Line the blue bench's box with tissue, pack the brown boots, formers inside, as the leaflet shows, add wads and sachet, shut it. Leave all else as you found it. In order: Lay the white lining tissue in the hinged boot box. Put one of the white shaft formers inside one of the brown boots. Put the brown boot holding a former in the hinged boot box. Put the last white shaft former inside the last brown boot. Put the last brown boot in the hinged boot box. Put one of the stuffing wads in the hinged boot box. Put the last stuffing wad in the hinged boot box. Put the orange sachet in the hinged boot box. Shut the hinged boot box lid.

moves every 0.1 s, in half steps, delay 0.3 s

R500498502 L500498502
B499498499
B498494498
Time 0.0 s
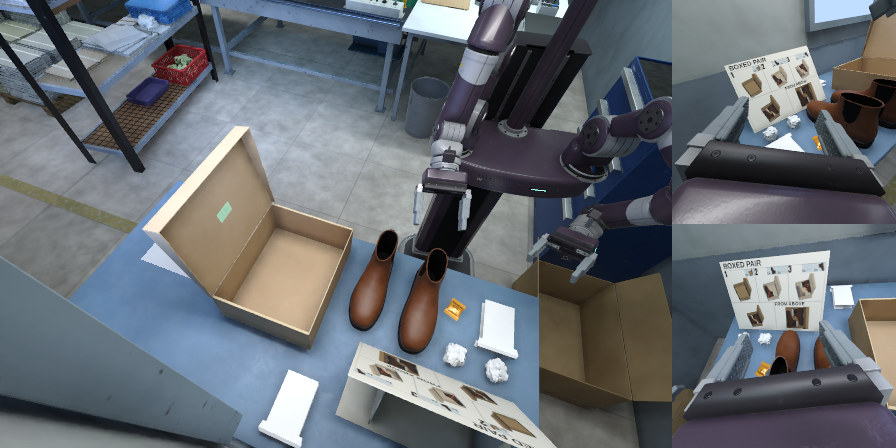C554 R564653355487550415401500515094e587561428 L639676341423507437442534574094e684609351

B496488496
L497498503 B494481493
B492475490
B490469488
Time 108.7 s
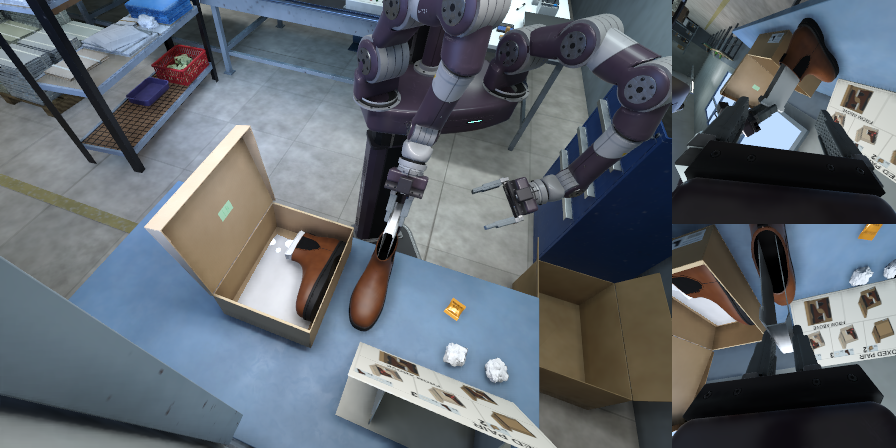C554 R542669370478583448592499460026e558552395 L605672384408537489526540412094e658582392

R503546507498500502500
R503554507498500502500
R502558509496500499500
R502558509
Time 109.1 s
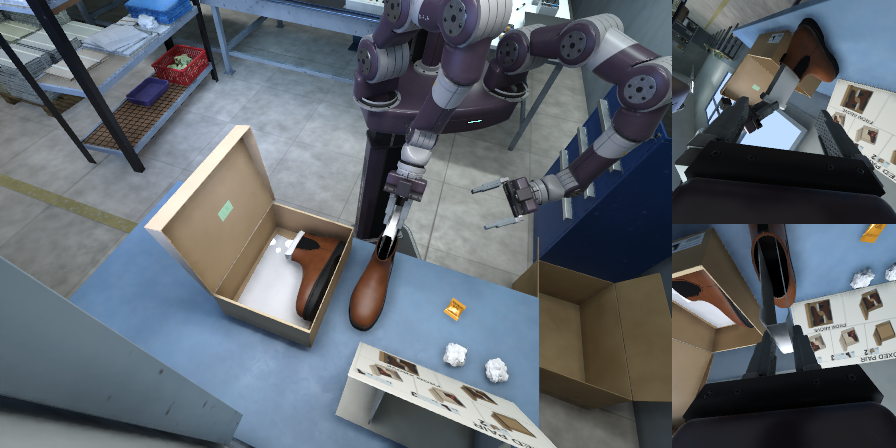C554 R542673370478583448592499460026e559556393 L605672384408537489527540412094e658582392

R501554506498498500500
R501548506
R501540504
R499526504
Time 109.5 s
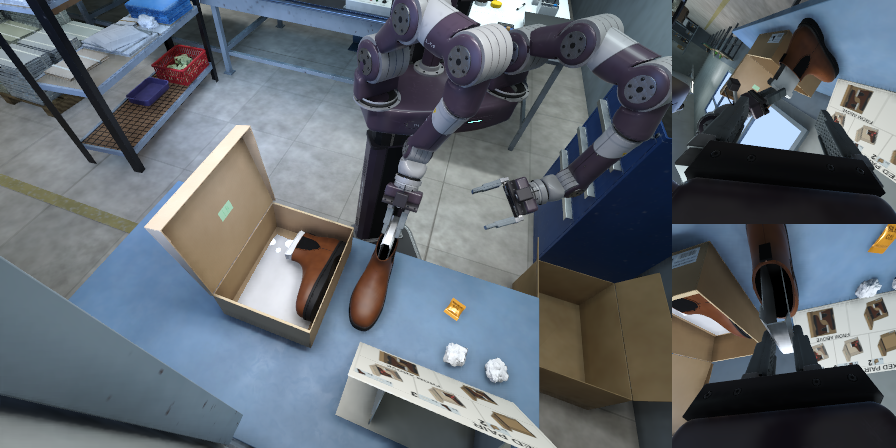C554 R543687372477581446591499460027e566575388 L605672384408537489527540412094e658582392

R499514504500500500540
R499504504500500500540
R499500504500500500537
hold
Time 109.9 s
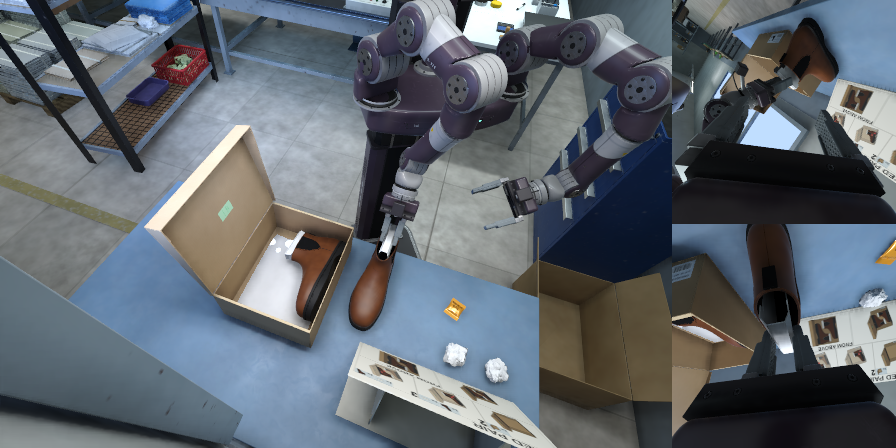C554 R543695372477581446592499460026e567582387 L605672384408537489527540412094e658582392

hold
hold
hold
R500508502
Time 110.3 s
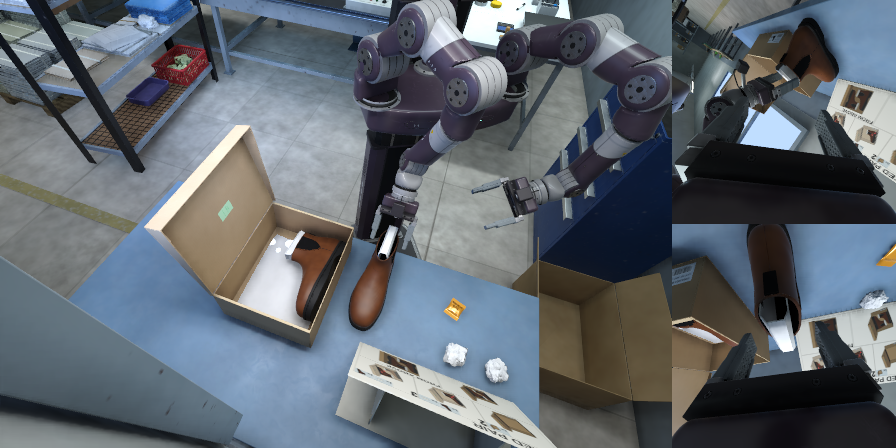C554 R543696372477581446592499460085e567583387 L605672384408537489526540412094e658582392

R500520502
R500538502
R499550504
R499542504502500500500
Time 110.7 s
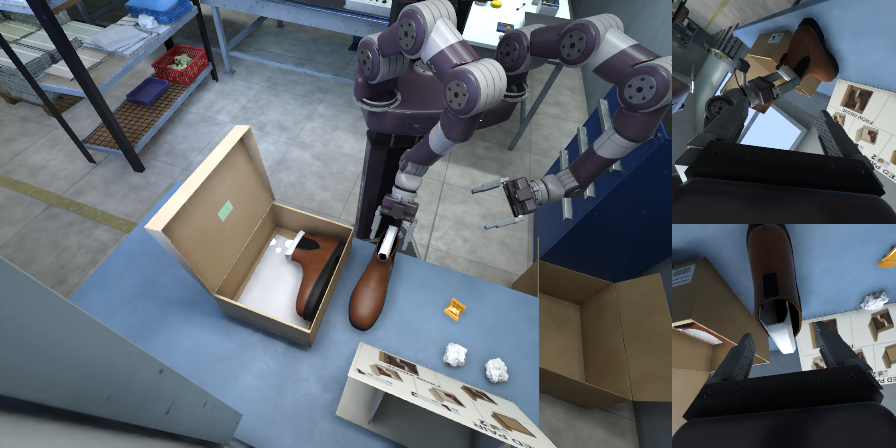C554 R543698372477581446592499460085e568585387 L605672384408537489526540412094e658582392

R501526504
R501510504500500500500
R499502504
hold
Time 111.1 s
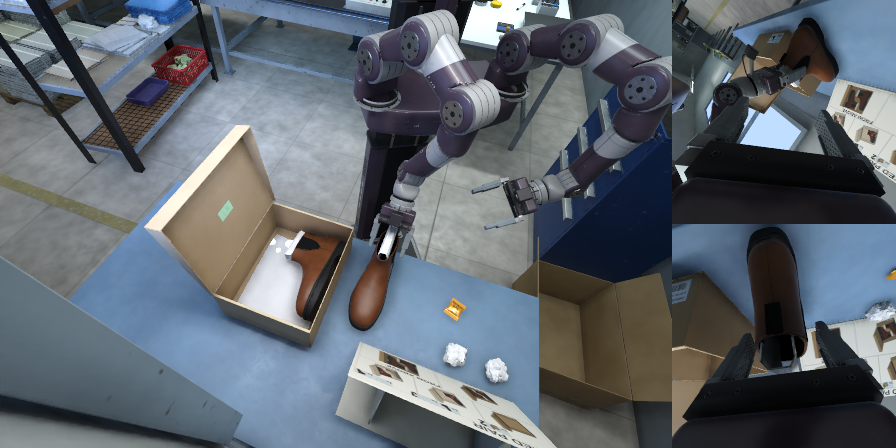C554 R543706372476581446592500460085e568593386 L605672384408537489527540412094e658582392

hold
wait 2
R498498502
hold
hold
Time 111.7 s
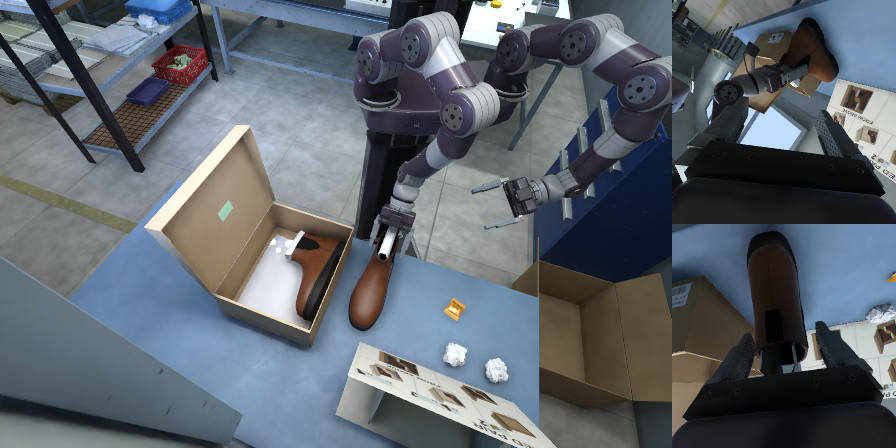C554 R544707372476581446592500460085e569595386 L605672384408537489526540412094e658582392

R498500502500500500460
R498500502500500500460
R498498502500500500460
R500498500500500500490
R500498500500500500490
R500498500500500500490
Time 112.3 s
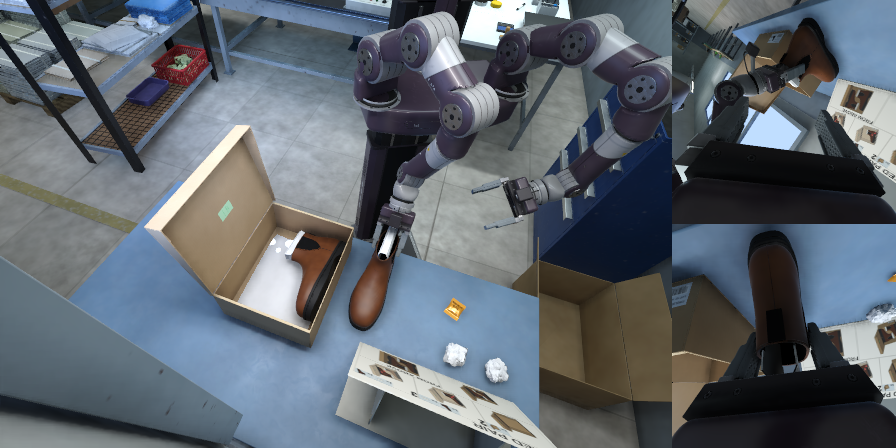C554 R543707373476581446591500460061e569595386 L605672384408537489526540412094e658582392

hold
hold
hold
hold
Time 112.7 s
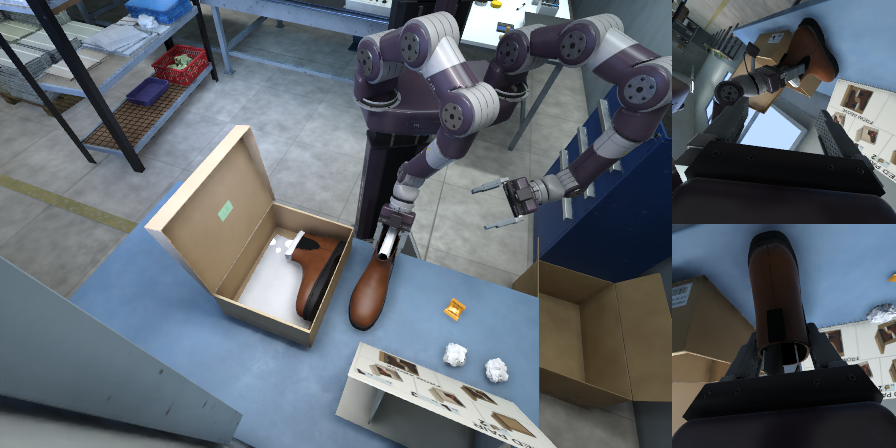C554 R543707373476581447591500459061e569595386 L605672384408537489526540412094e658582392

R498496500
R498490500
R498474500502498498500
R497456497505498497500
R494440490511500494500
R491426486518502494500
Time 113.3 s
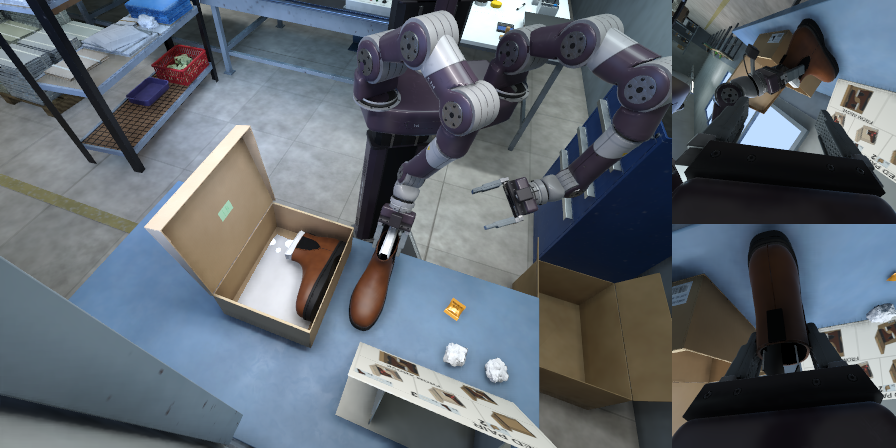C554 R543706372477582448591500460061e568594386 L605672384408537489526540412094e658582392

R490420481518500492500
R490422479518498492500 L498498502498502500500
R492428482514494493500 L498498498492504500500
R498434483508488492500 L498496491483506502500
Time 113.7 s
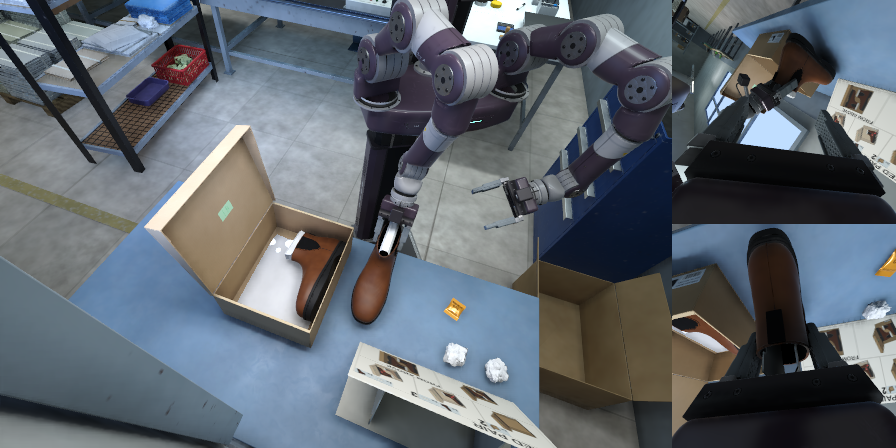C554 R542691370484591462592500460061e555569384 L605672384408537489526540412094e658582392

R506444489504480493500 L497494485472510504500
R515450495504472493500 L498494479462514504500
R522454503505470495500 L499494477458516505500
R523454507509472498500 L497494477456516505500
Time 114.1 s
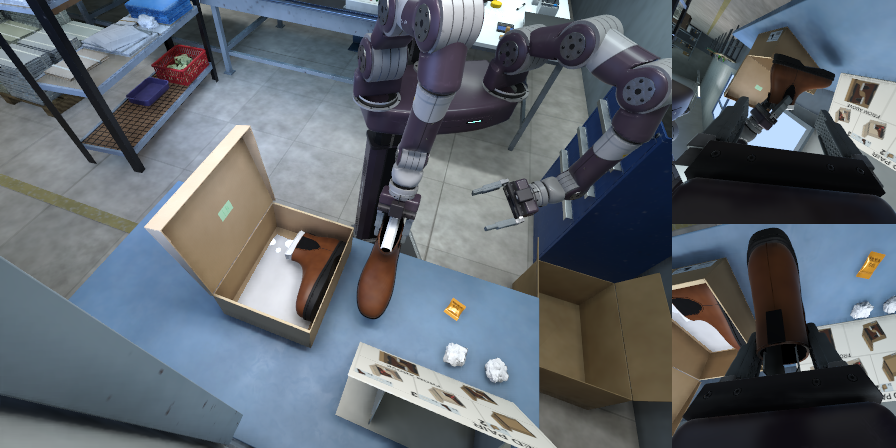C554 R542677366494596472595497469061e545553389 L604671382406534489521529407094e657584391

R525452510512474501500 L497494477456516505500
R525450510510476502500 L497494477458516505500
R528448510508478502500 L498494479458514505500
R530448513508480500500 L498494479456514505500
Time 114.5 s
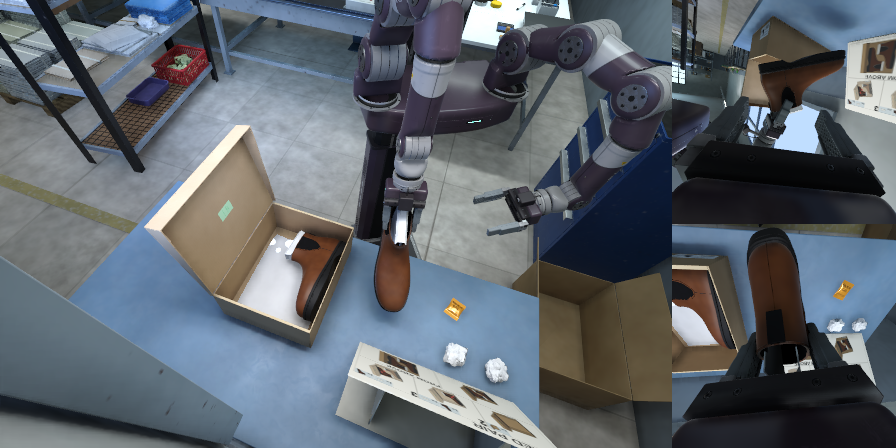C554 R546669367502598480599495488061e542546394 L604671377404528491509501400094e656586390

R530450513508482500500 L496494479458514503500
R531450515509486496500 L496494481458514505500
R535450516508488490500 L496494481456514505500
R539450517509488486500 L496494481456514505500
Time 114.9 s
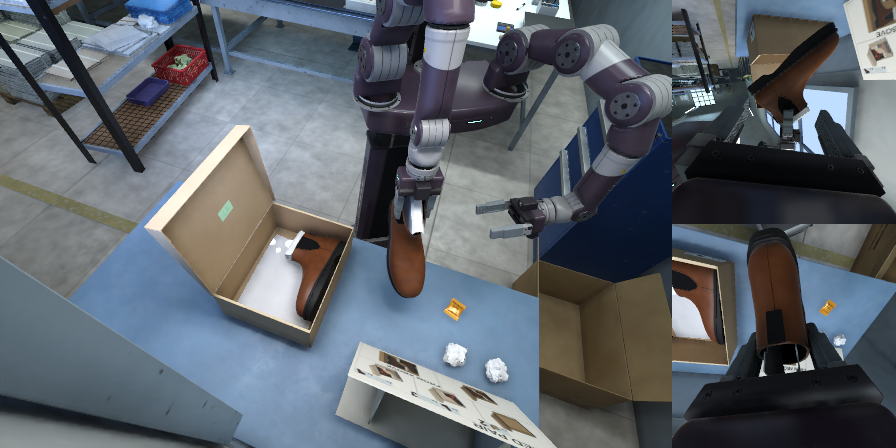C554 R553658370505599490600496504061e544537400 L603669371403523495498469405094e655589389

R543452520506490483500 L496492479458514505500
R547456521500492482500 L498494481458514505500
R545462520496494481500 L498494483460512504500
R537470516494498482500 L497494485467510503500
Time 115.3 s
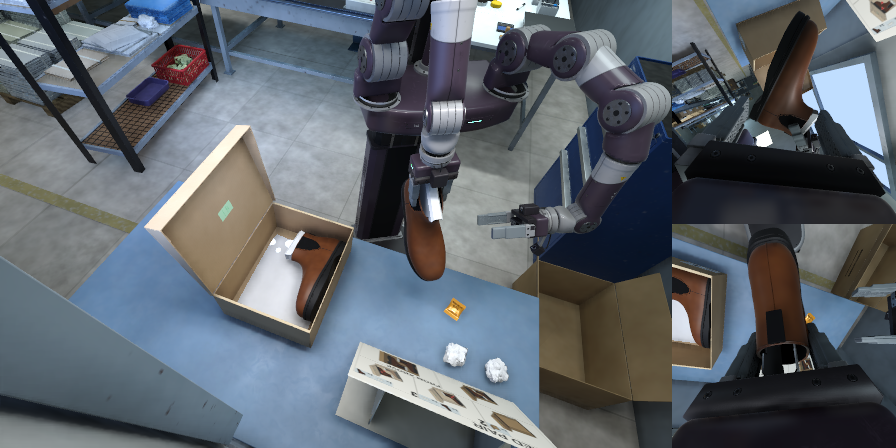C554 R561648373514599500598486513061e543531407 L603668366402518500489439421094e653593387

R524480511494500489500 L498496491477508503500
R513490507497500495500 L498496498487504501500
R505494503 L498498500
hold
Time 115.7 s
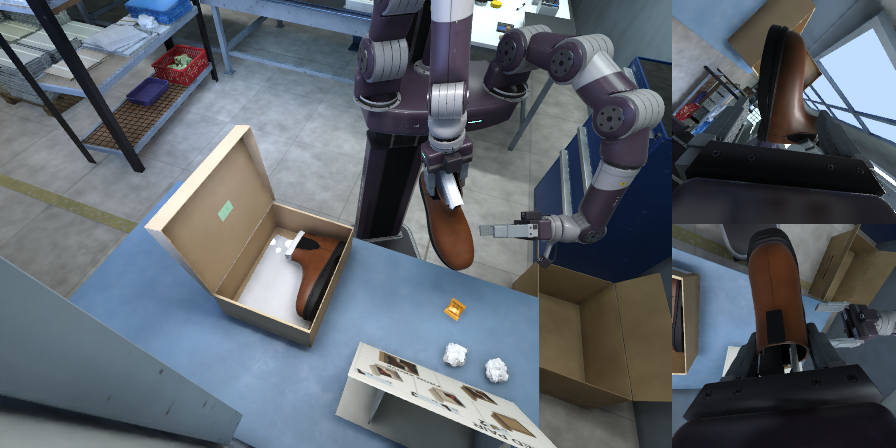C554 R570641376528596497595473517061e542528415 L602667362401516505484420442094e651596386

hold
R500494502498500498500
hold
hold
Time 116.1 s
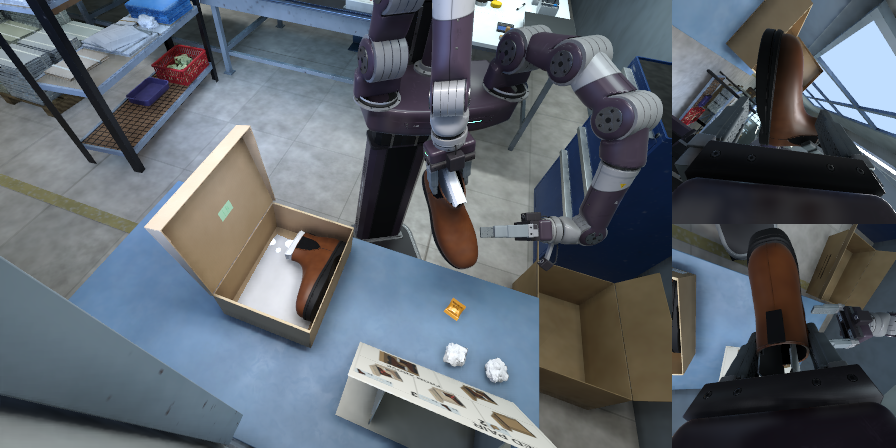C554 R571641377529596497595472517061e542528416 L602667362401516505484418445094e650596386

R500496502
B501499494
B502497484
B503495473
B504493462
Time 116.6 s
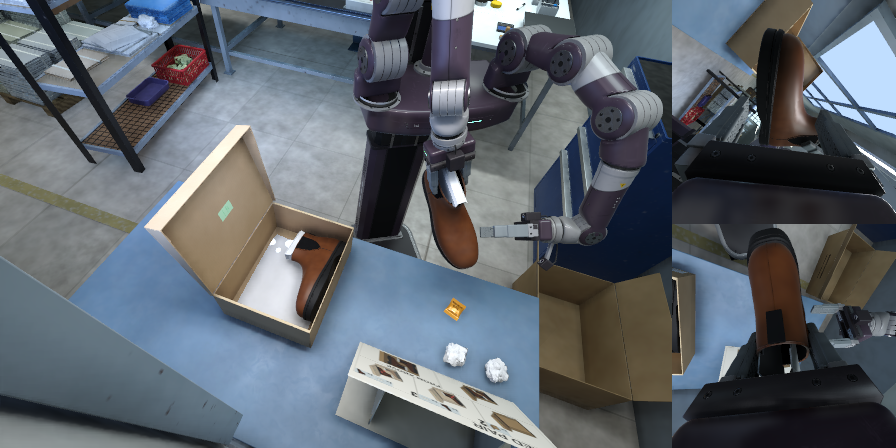C554 R571641377529596496594472517061e542528416 L602667362401516505484418445094e651596386

B505492452
B506490443
R497496503498500498500 B507488436
B508487430
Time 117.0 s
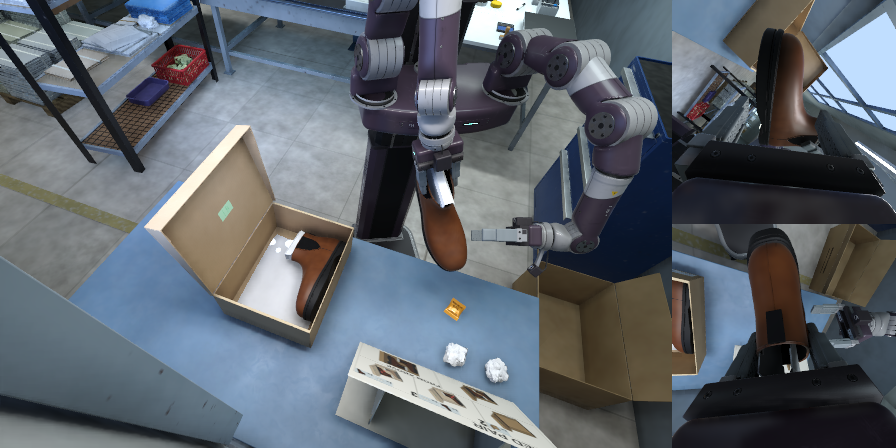C554 R561641376529596494596472508061e534528418 L590667358402516515479418447094e638596376

B508487426
B508486424
B508486422
B508486423
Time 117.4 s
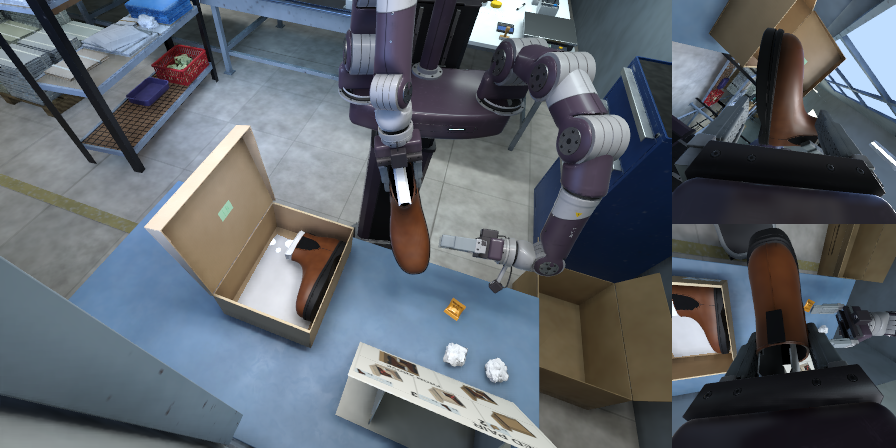C554 R537641377527595488595472488061e519528424 L563667354407516534468418452094e612596361

B508487427
R502494502 B507487432
B507488437
B506490444
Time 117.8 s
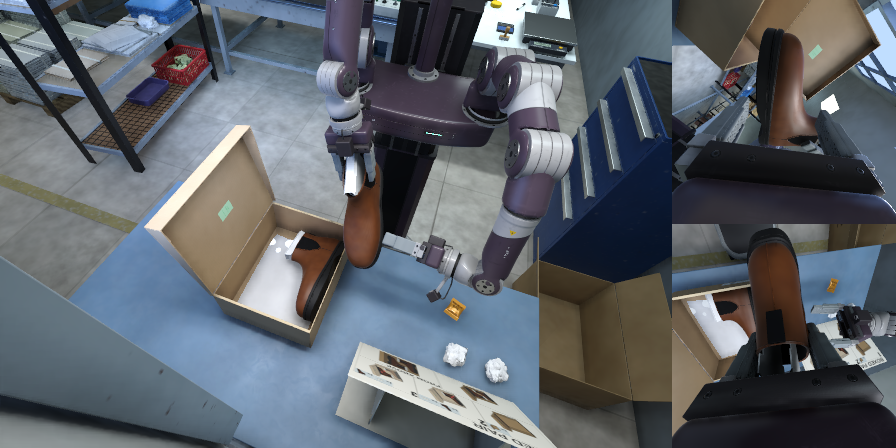C554 R512641385523595482590472467061e505528435 L531667356418516555458418461094e581596352

B505492454
B504494464
B503496474
B501497485
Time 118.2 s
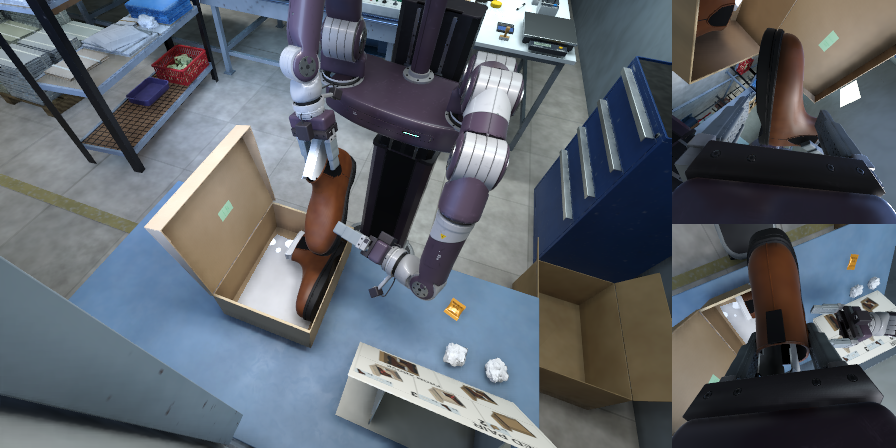C554 R493641395520595478582471451061e497528444 L506667363429516569451418469094e557596350

hold
hold
hold
hold
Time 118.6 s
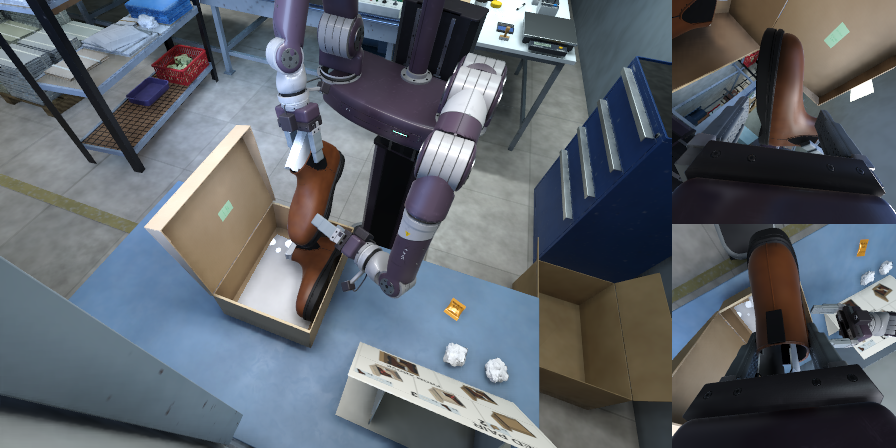C554 R487641399518595477579471445061e494528448 L498667367434516574449418473094e550596350

hold
hold
hold
hold
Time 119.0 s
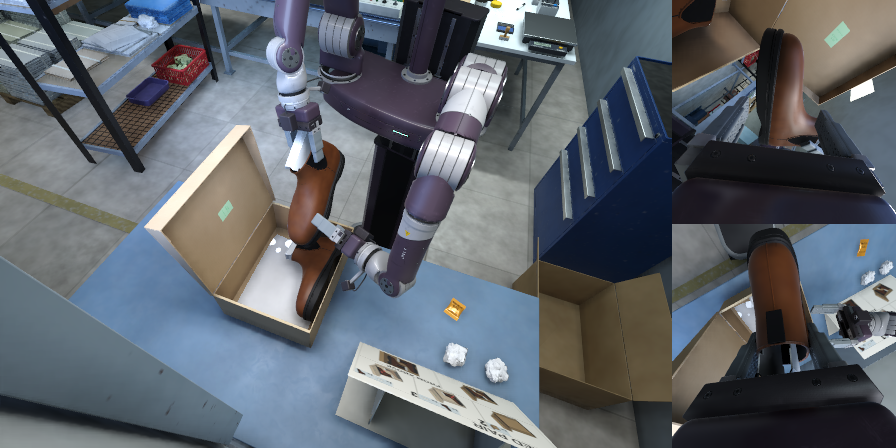C554 R487641399518595477579472445061e494528448 L499667367434516573450418472094e550596350

L500506502
L498514502502498500500
L495520505
L490522510502498500500
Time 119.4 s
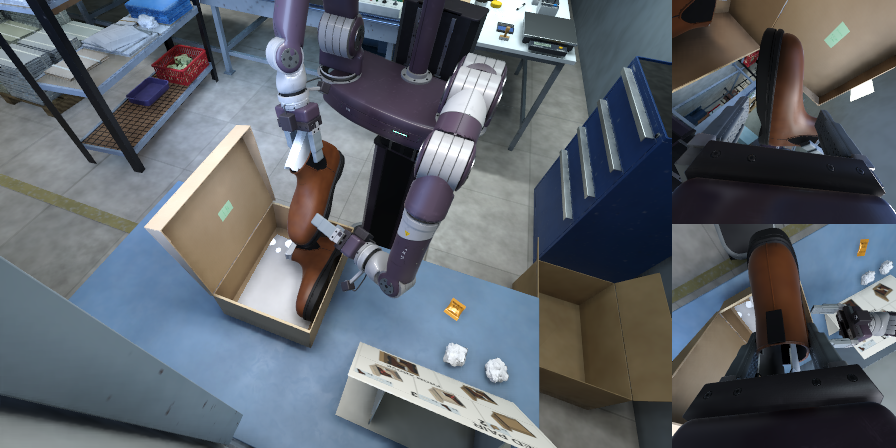C554 R487641399518595477579472445061e494528448 L499667367434516573450418472094e550596350

L481518520
L475510529
L470502534
L468498536500498500500
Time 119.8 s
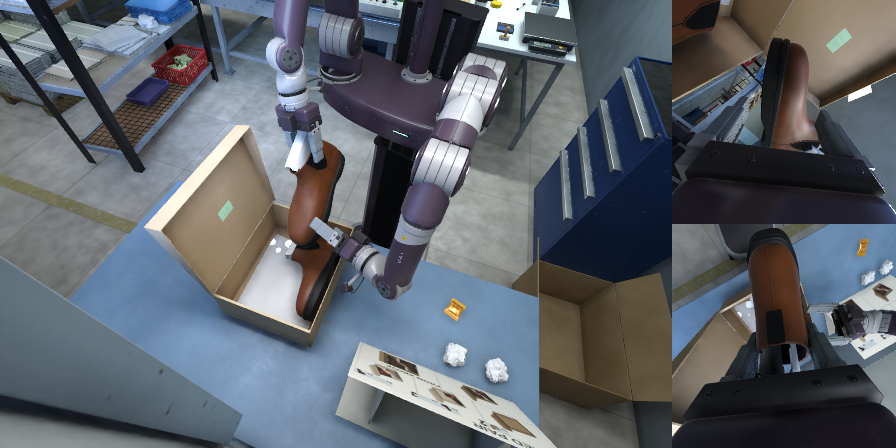C554 R487641399518595477579472445061e494528448 L497672368433515573450418471094e549601350

L468498536
L470496534
L476494534
L482494533
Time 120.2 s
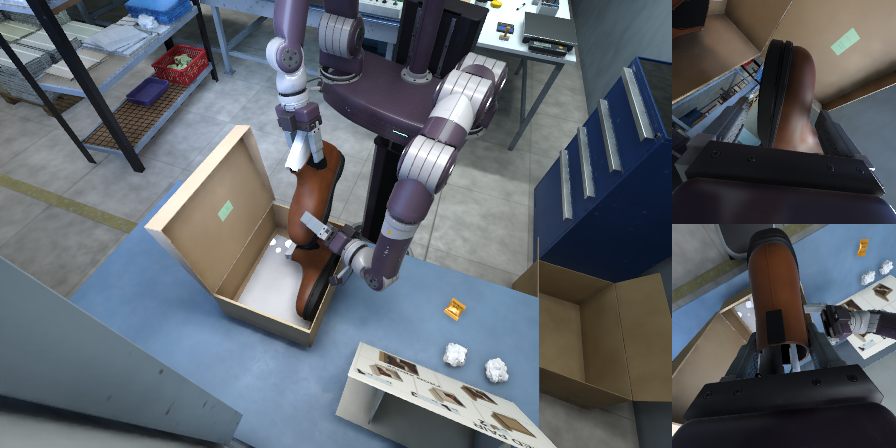C554 R487641399518595477579472445061e494528448 L489673375433514573450419470094e542602355

L488496528
L491496521
L497496512
hold
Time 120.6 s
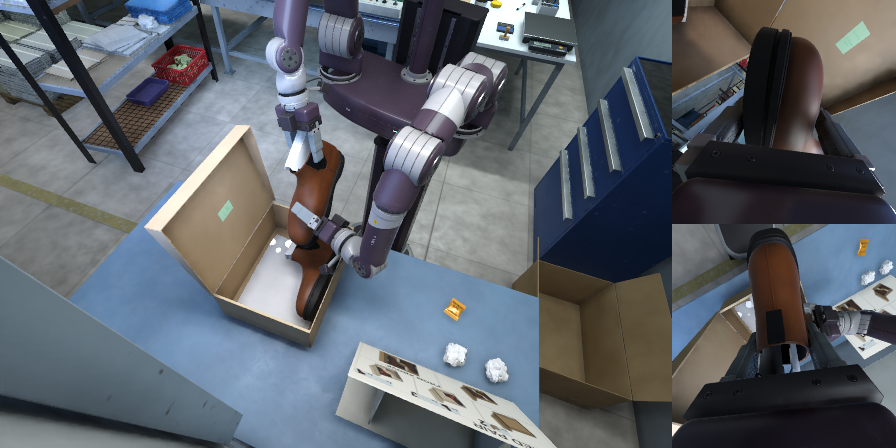C554 R487641399518595477579472445061e494528448 L484673382433514572450419470094e537600359

hold
L502498502500500500460
L502498502500500500460
L503500503500502500460
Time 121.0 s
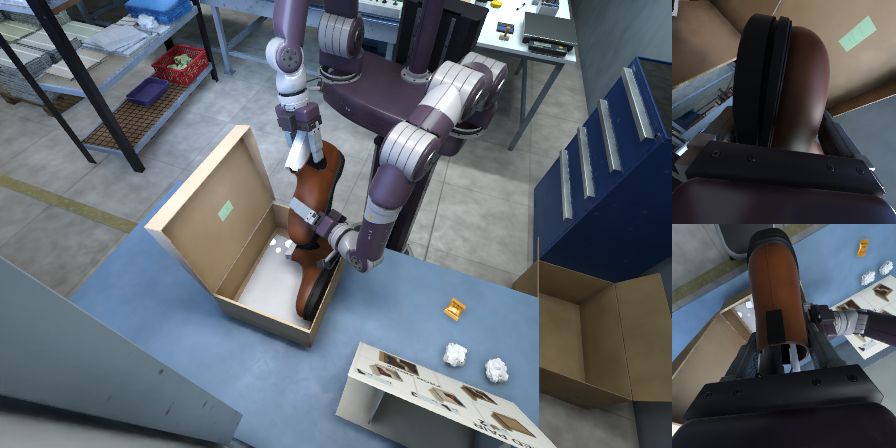C554 R487641399518595477579471445061e494528447 L483672384432514572450419470094e537599359

L503500503498502500490
L503500503498502500490
L503500503498502500490
hold
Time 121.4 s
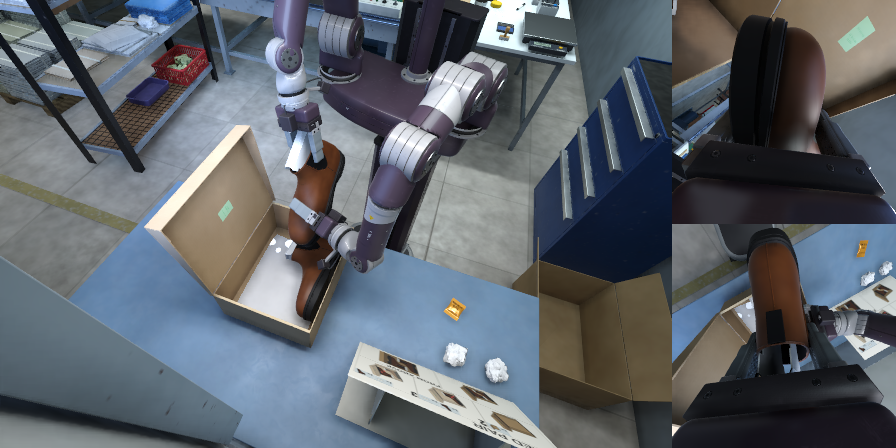C554 R487641399519595477578471445061e494528447 L483672384432514572450419469087e537600359

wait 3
R502498502500498502525 L502498502498500500500
R503496505 L502498502500500500500
R505492507
R502484509 L502494500500500500490
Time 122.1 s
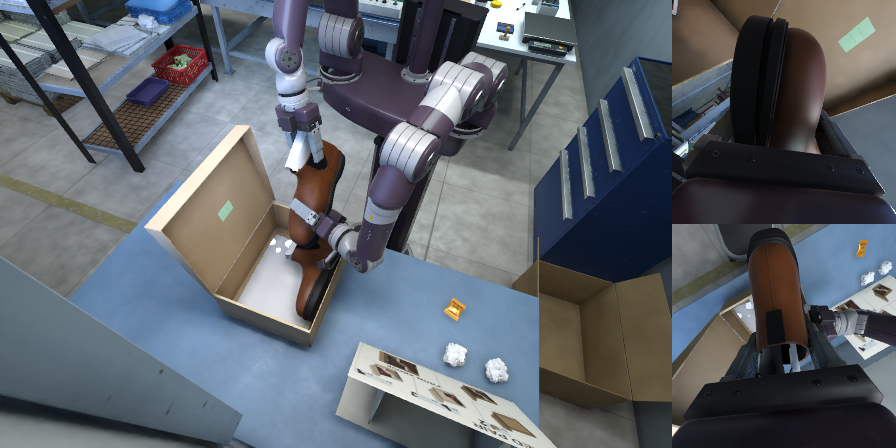C554 R487641399519595477578471445061e494528447 L483672384432514572450419469087e537600359

R495462511 L502496502500500500490
R490444516 L502496502500500498490
R488434518 L500496502503498497500
R488434518 L498496500505494495500
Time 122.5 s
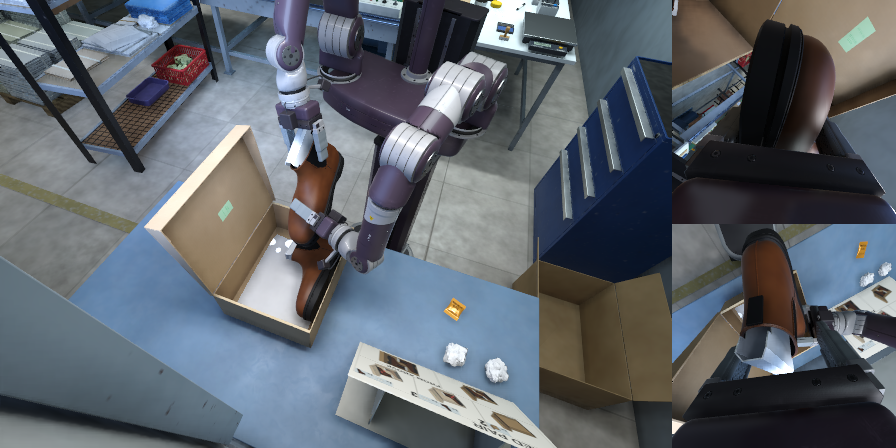C554 R487638400519595477579471446086e496526451 L483672384432514572451419469083e537600359

R491446514500500502500 L494498499509486488500
R490462506497500503500 L489498495515478479500
R491474502497502503500 L487498493518472473500
R492478500495502505500 L488500491519470469500
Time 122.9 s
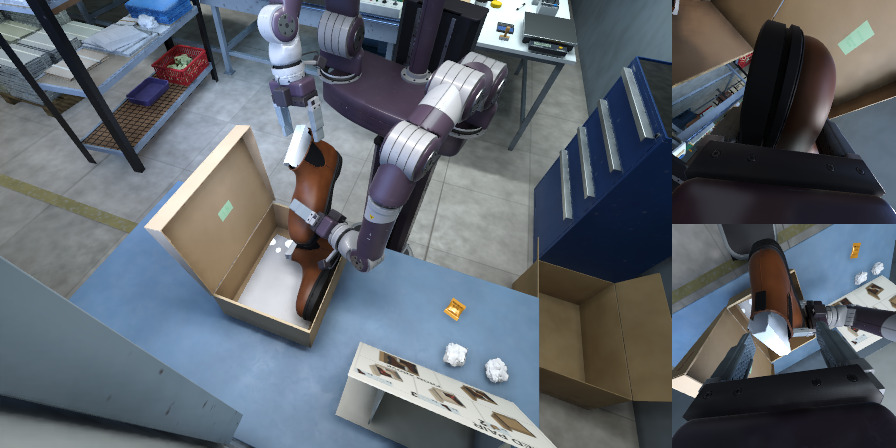C554 R485626403518595476579471446086e500522460 L483672384431515571449420467083e537599359

R490482498495500505500 L488500491519468469500
R491482496495500505500 L490500492517468471500
R489482494495502505500 L494500490517470471500
R485482493494502507500 L494500489519470469500
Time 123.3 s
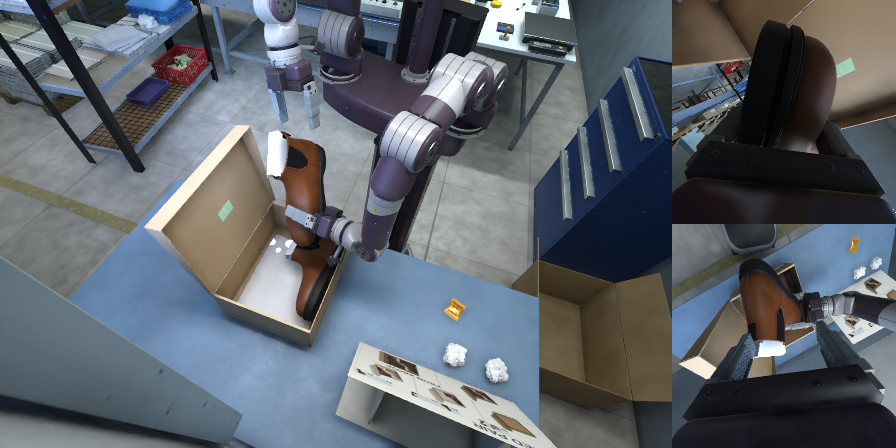C554 R482619404515595473580472446086e503521466 L479673381420523555444439444083e536592361

R484484490494502507500 L494500489517468471500
R484484490494502507500 L496500491516468473500
R482482488494500507500 L497498493516468473500
R480482487492500507500 L500498492516466473500
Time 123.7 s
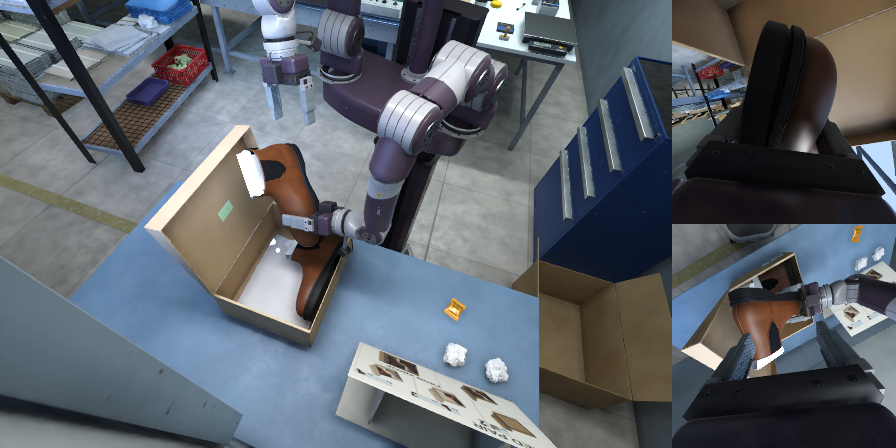C554 R479616402511595470580474446086e503520467 L477674379415536539448459425083e534586364

R482484488493502505500 L501498494518464475500
R482482488494502507500 L503496495517464477500
R481482485494502507500 L503496495515466477500
R481482485492502507500 L505498497517464479500
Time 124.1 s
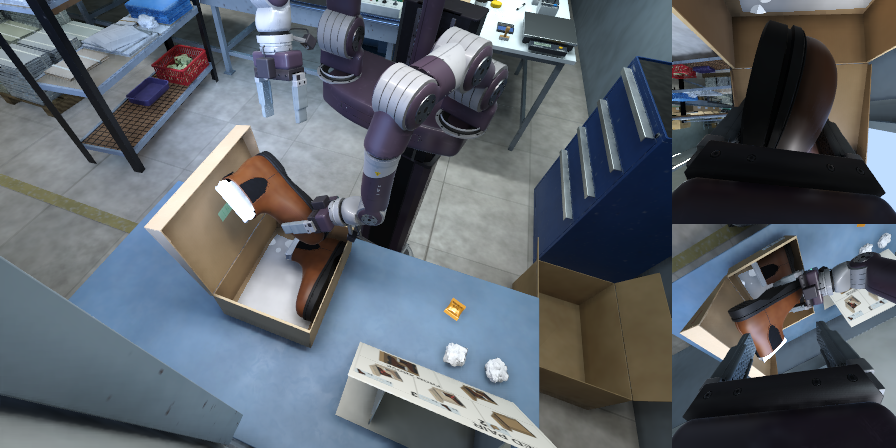C554 R475612399506594465581475447086e504520468 L476675377417551522464480409083e531577370

R482480488492502507500 L504498499516462481500
R482478490494502507500 L504498501515462479500
R482480490494502507500 L501496504515464479500
R482480490494502507500 L499496506513464480500
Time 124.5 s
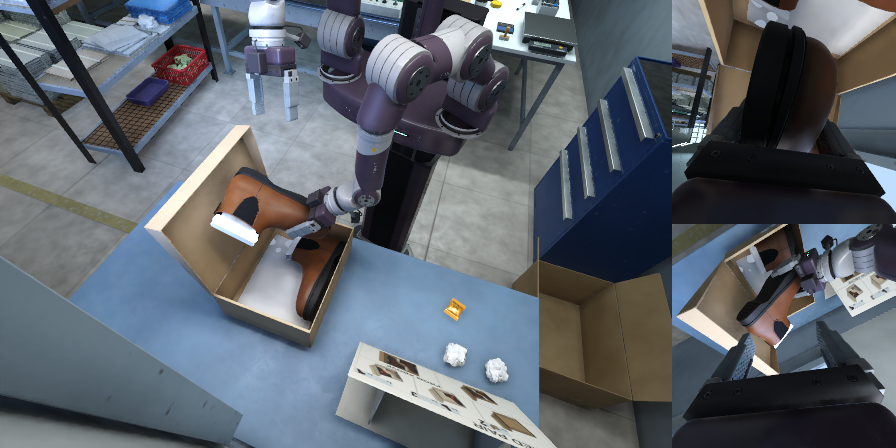C554 R469608396501592460581476447086e503520468 L477676375425566504495500400083e528568380

R482478488492502508500 L496496507513462480500
R482478488492502508500 L495490513515462481500
R480478489494502507500 L493486521515464481500
R480476489494502507500 L490486528515466481500
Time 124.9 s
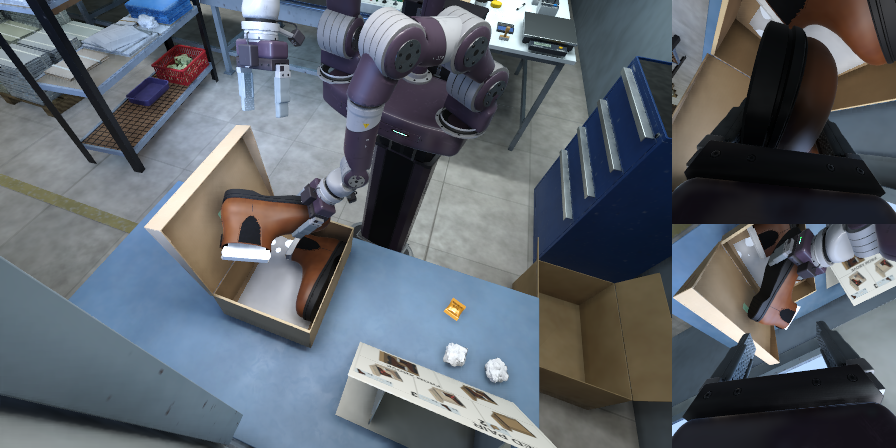C554 R465605393497590457582478447086e503520468 L477676376438578493522509403083e525564387

R480476487492502508500 L486488534517466479500
R480476487492502508500 L484488533519464480500
R480476487492502508500 L482490535520464484500
R481474485492502508500 L480494535521464486500
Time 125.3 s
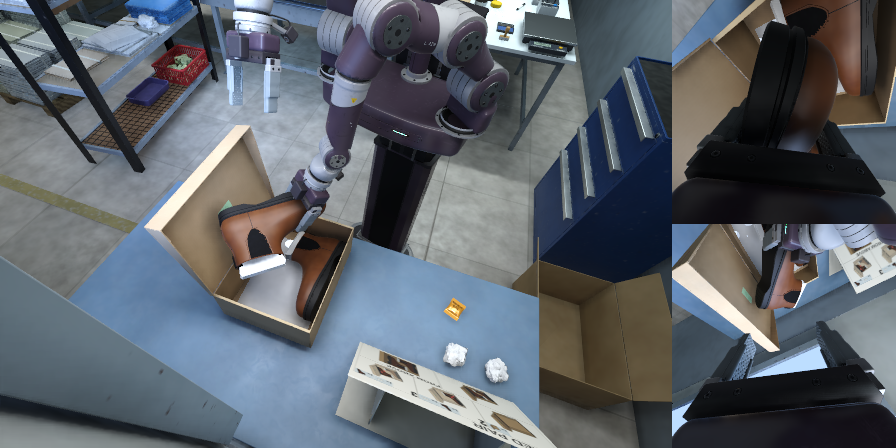C554 R460599390490587452582480447086e503520468 L475675381459590488556514418082e522558398

R480474487492504508500 L479498530523466487500
R482474488494504509500 L476502525523466487500
R484476490494502507500 L478504518523468491500
R485478493494502507500 L479506510520470492500
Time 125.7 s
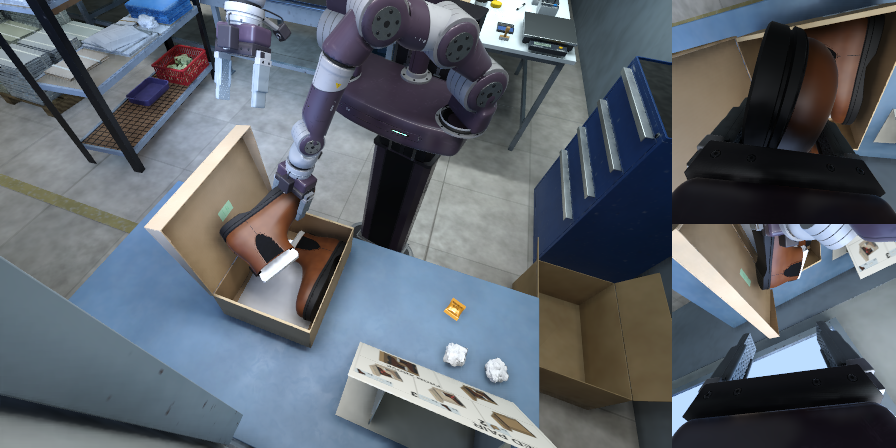C554 R455595387485584448583482447086e503520468 L472674387475597494577516438082e520559401

R493484494 L487504505513480497500
R500490498497500503500 L496500501504490499500
L500496500
R504496501
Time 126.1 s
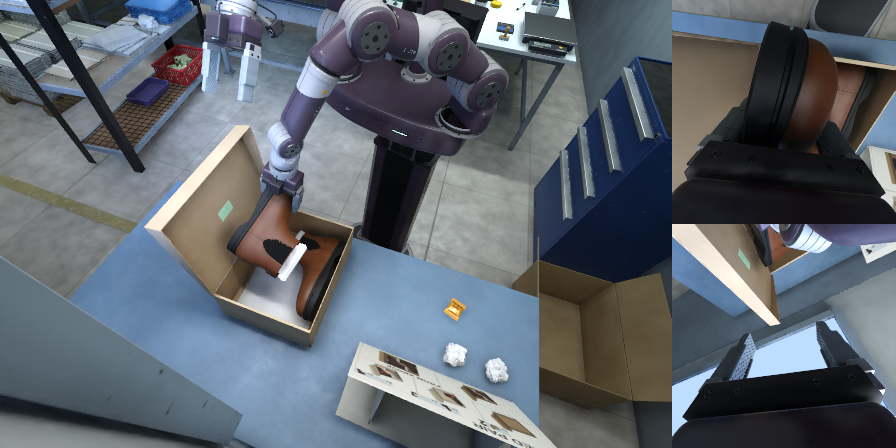C554 R450590385479581445582484445086e503520468 L467676392486599508591516462082e516565400

hold
hold
hold
hold
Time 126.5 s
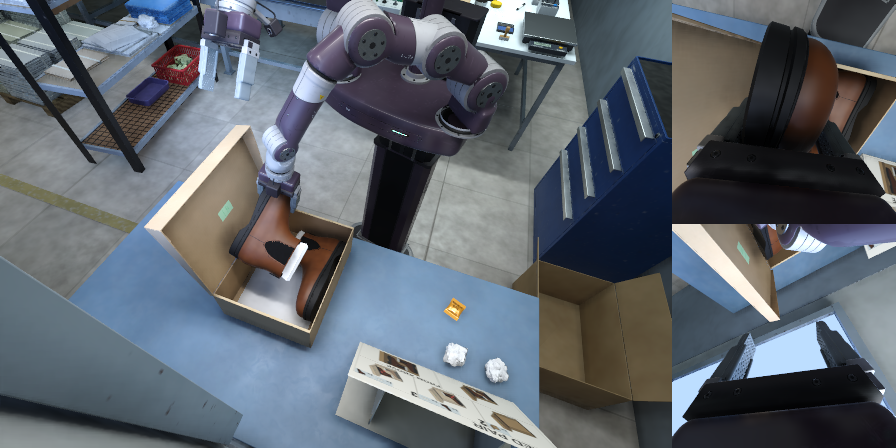C554 R450589385478580444582484446086e503520468 L465677392486599510593516467082e515566399

R506498501
R508498502
hold
hold
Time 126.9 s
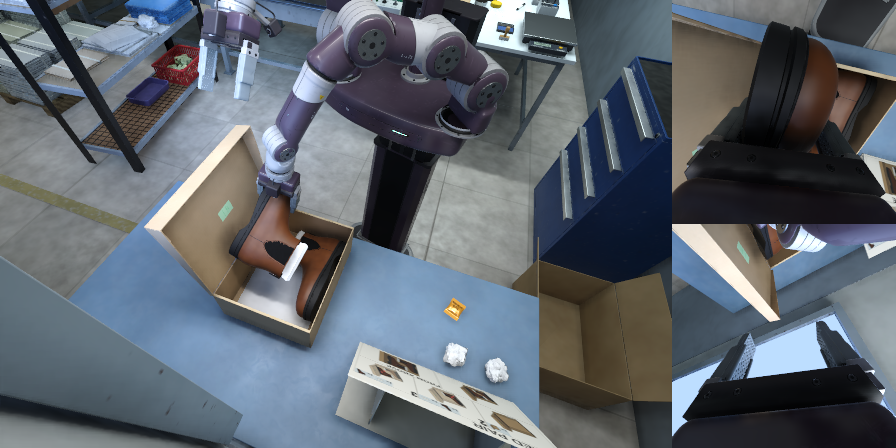C554 R450589384478580444582484446086e503520468 L465677392486599510593516467082e515566399

hold
L500496492
L495498478
L487500458500498502500
L480504442497498503500
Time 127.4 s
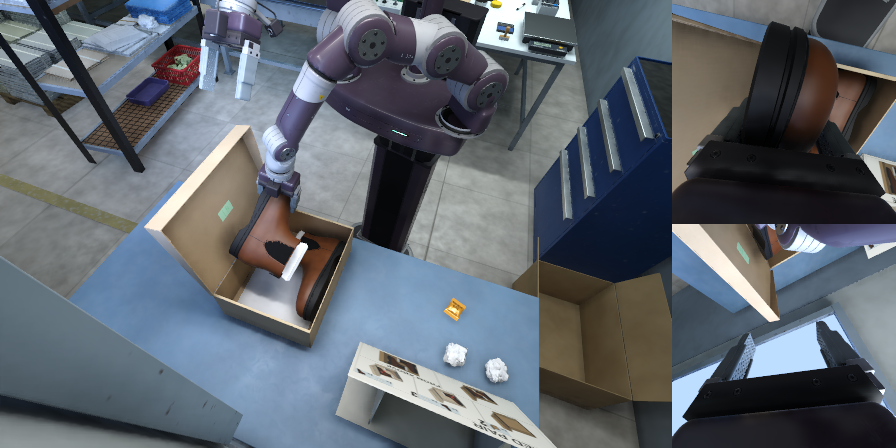C554 R450589384478580444582484446086e503520469 L465677392486599509593516467082e515566399

L477510436
L479514438498498502500
L483528457
L489544477495498503500
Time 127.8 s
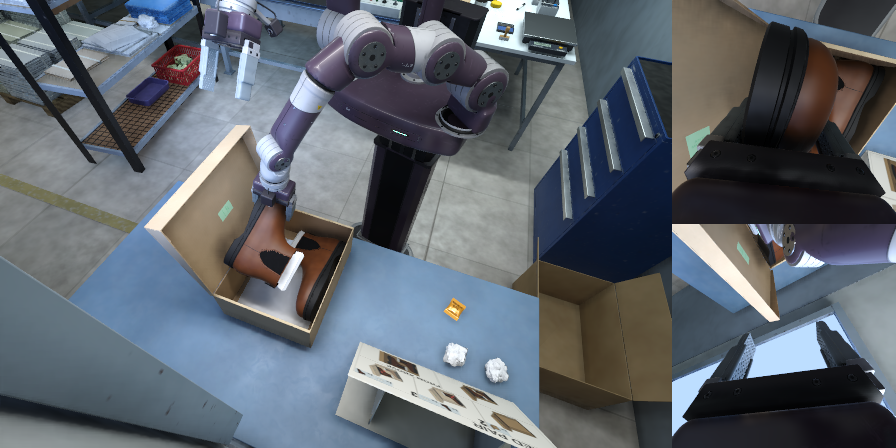C554 R450589385478580444582484446086e503520469 L462678384486599510593517468082e515571394

L492556490
L493562494
L495564497
L495564497
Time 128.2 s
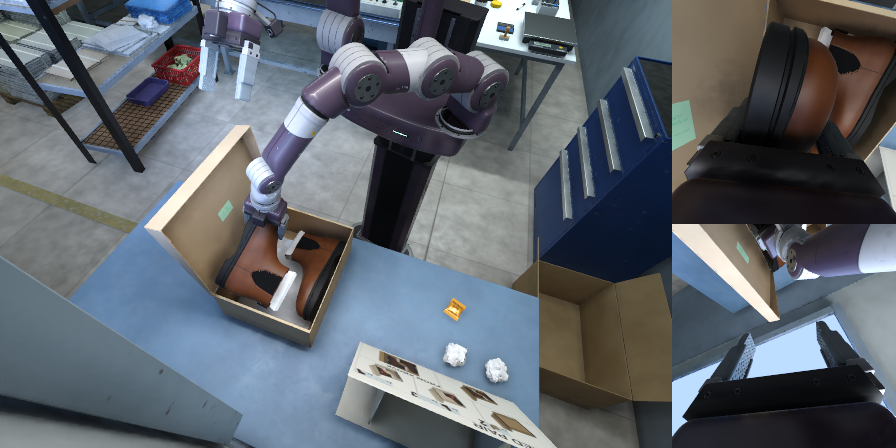C554 R450589384478580444582484446086e503520469 L457687374486599509593516469082e512585389

L494558499
L494554499
L496544499497500503500
L502540502495500503500
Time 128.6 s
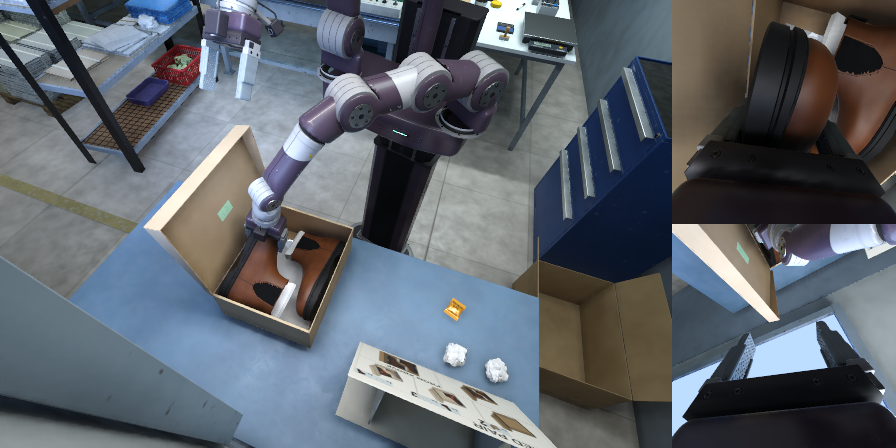C554 R450589384478580444582484446086e503520469 L456700373486599508594516469082e511597388

L501534506491500504500
L500534510487500505500
L497532512484498509500
L497534512484498509500
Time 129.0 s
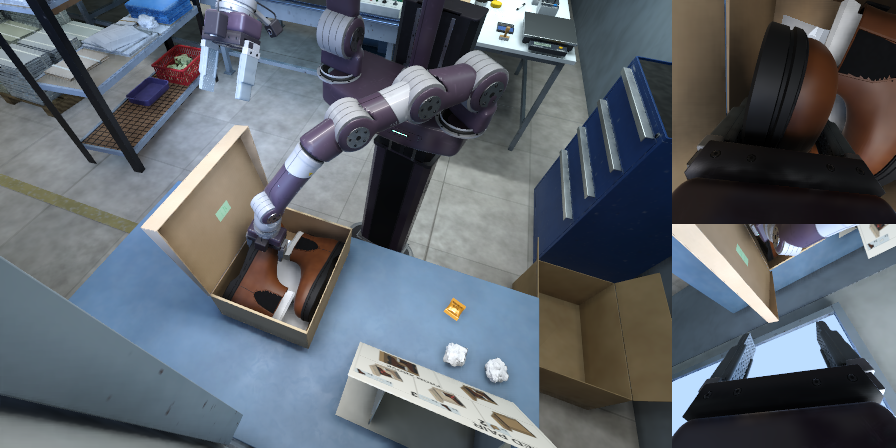C554 R450589384478580444582484446086e503520469 L455712373485599507594517469082e511608389

L500528508484498509500
L503522507484500509500
L505510507488500508500
L507498506495500505500
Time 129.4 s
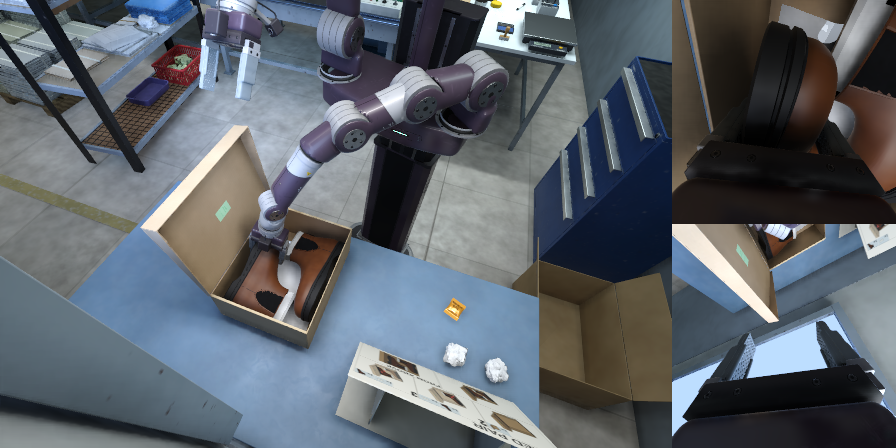C554 R450589385478580444582484446086e503520469 L454720375481598493594516470082e510613394

R506496501
hold
hold
L502496500498500502500
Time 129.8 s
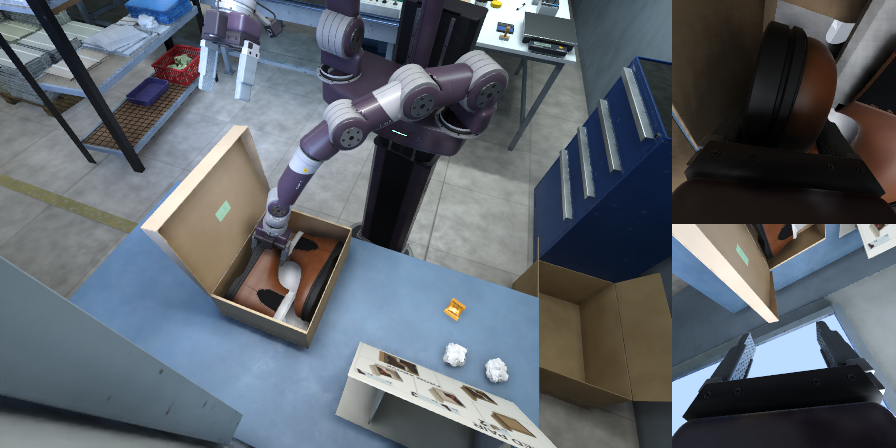C554 R450589384478580444582484446086e503520469 L454723376476596485593518468082e510614397

hold
hold
hold
hold
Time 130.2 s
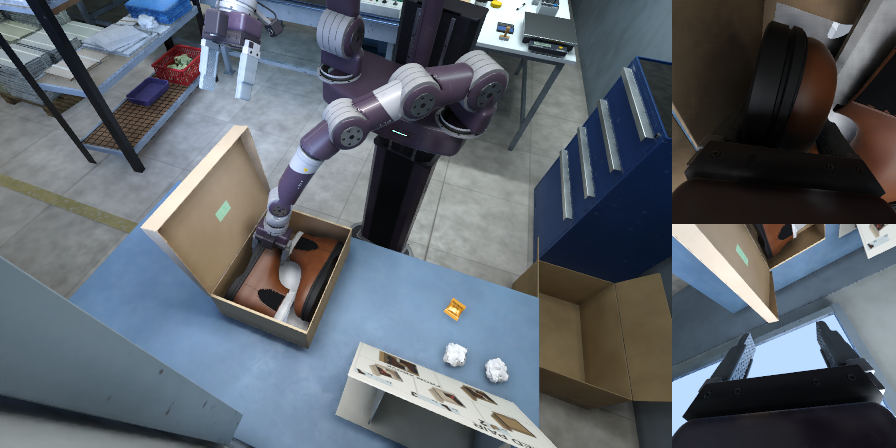C554 R450589384478580444582484446086e503520469 L455723376476596484593518468082e510614398

L502492498
L502492498498500502500
hold
hold
